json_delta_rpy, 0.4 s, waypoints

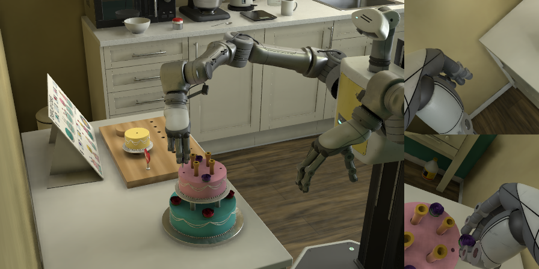R 720 136 236, 0 0 -100, 19 98 0, 15, tips 16 34 134, 26 65 136, 7 66 134, -11 47 60. L 464 500 343, 0 0 -100, -100 0 0, 104, tips 9 10 133, 25 -112 135, 6 -113 135, -11 -113 131. Base. Camera 956 1390 947, -20 -87 -45, -97 23 -1

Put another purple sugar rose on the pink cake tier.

{"right": {"position": {"x": 0.1, "y": 0.5, "z": -2.9}, "rotation": {"roll": 0.1, "pitch": -0.2, "yaw": 0.2}, "grip": 0.00, "thumb": {"thumb_x": -2.0, "thumb_y": 11.0, "thumb_z": -2.6}, "index": {"index_x": -1.6, "index_y": -6.5, "index_z": -2.1}, "middle": {"middle_x": -0.1, "middle_y": -3.5, "middle_z": -1.5}, "ring": {"ring_x": 0.0, "ring_y": 0.1, "ring_z": 0.0}}, "left": {"position": {"x": -0.4, "y": -0.1, "z": 0.3}}, "base": {"forward": 0.2, "left": 0.0, "turn_left": 0.0}}
